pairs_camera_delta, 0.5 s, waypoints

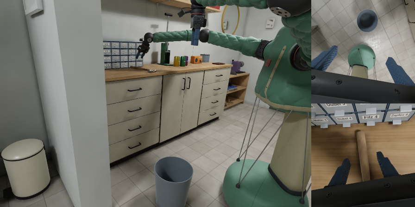R -152 -440 1683, -45 66 60, 62 -26 74, 60. L 200 -313 914, -4 94 33, 8 -33 94, 110. Camera 1132, 4 -94 -33

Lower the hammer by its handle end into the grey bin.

R: position x=-45 y=+24 z=+39 rotation rx=+0.5 ry=+2.2 rz=+3.4 | L: position x=+0 y=+0 z=+0 rotation rx=+0.1 ry=+0.0 rz=+0.0
